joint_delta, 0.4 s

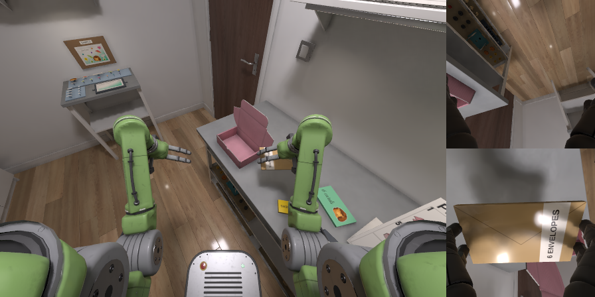R joints 8 -32 89 76 65 -150 -35, 485 -242 162, 34 0 -94, 0 100 0, 126, tips 18 -88 137, 18 88 137, -18 88 137, -18 -88 137. L joints 8 -36 95 71 59 -143 -41, 486 245 161, 34 0 -94, 0 100 0, 126, tips 19 99 128, 18 -103 129, -18 -101 129, -18 103 129. Torso joints 632. Base. Head 0 50. Camera 110 0 674, 64 0 -77, 0 -100 0

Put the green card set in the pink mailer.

R500499500501500500500500t500514506i500480508m500477510r500524509 L500499500501500500500500t500502499i500501500m500499499r500499500 B491503429
